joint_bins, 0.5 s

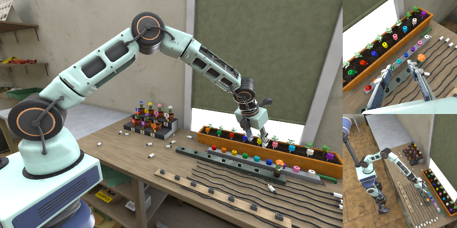R joints 34 51 -22 77 55 33 -58, 570 -512 169, 49 -25 -84, -46 -89 -1, 52. Torso joints 442. Base. Camera -149 -494 516, 82 46 -35, 49 -87 -1

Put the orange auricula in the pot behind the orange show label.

157 168 127 66 124 148 138 96 128 128 128 128
